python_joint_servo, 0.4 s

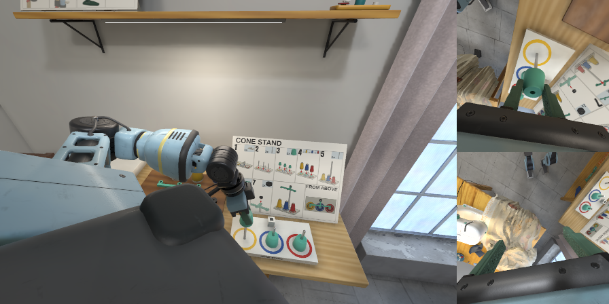R joints 127 33 -74 96 -65 115 -108, 401 -159 498, 0 0 -100, 0 100 0, 110. L joints 65 82 -68 130 72 -61 12, 370 332 150, 28 -21 -94, 60 80 0, 36. Torso joints 494. Base. Head 53 34. Camera 98 70 637, 50 66 -56, 80 -61 0
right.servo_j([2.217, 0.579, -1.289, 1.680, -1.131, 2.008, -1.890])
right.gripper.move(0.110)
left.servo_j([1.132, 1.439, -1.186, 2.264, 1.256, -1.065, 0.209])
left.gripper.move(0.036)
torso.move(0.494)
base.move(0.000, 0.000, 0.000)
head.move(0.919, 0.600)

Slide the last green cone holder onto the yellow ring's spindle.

left.servo_j([1.113, 1.442, -1.195, 2.249, 1.250, -1.029, 0.197])
left.gripper.move(0.026)
